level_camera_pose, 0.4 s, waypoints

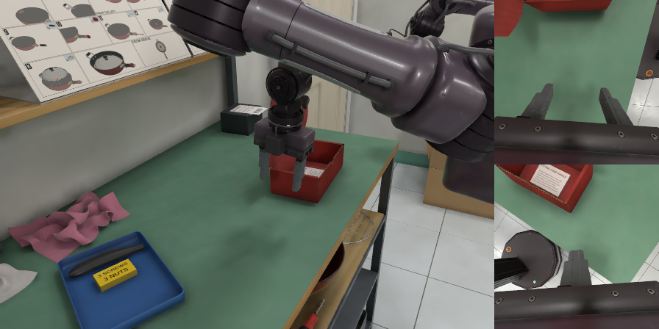R 372 336 1037, -43 90 -13, -13 8 99, 0. L 50 390 712, -8 99 7, 83 11 -55, 67. Base. Camera 512, -2 44 90, 100 5 0
R593584509457590487487508599000 L513597428492599507583511445067 B500500500

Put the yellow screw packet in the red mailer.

R593584509458590487487508599001 L479598413487599505575513435051
